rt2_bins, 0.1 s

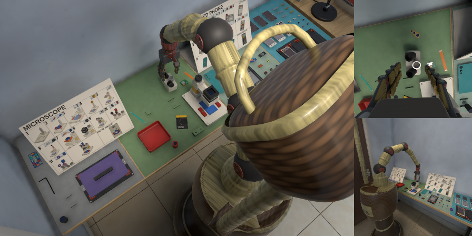R 641 -228 913, 0 0 -100, -33 -94 0, 70. Base. Camera 42 404 2092, 29 -35 -89, -73 -68 3

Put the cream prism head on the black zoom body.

0 128 128 128 128 128 128 119 128 128 128
